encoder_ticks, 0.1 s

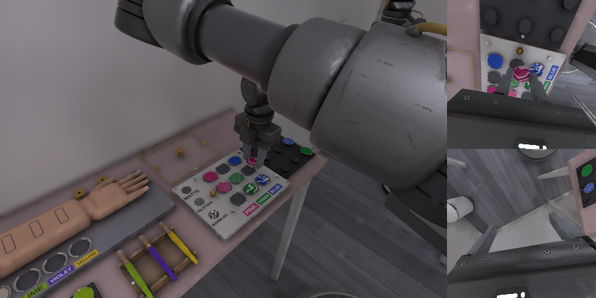R joints 120 36 -117 109 -75 20 159, 506 -279 229, 0 0 -100, 0 100 0, 110. L joints 99 25 -116 117 -66 -3 -73, 448 180 63, 1 0 -100, -96 -29 -1, 35. Torso joints 720. Base. Camera 20 497 521, 69 -37 -63, -45 -89 2
3417,2461,722,3283,1194,2281,3860,110,3170,2329,723,3378,1299,2009,1215,35,720,0,0,2048

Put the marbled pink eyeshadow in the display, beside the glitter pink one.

3417,2461,722,3284,1194,2281,3861,110,3175,2407,704,3477,1294,1969,1225,33,720,0,0,2048
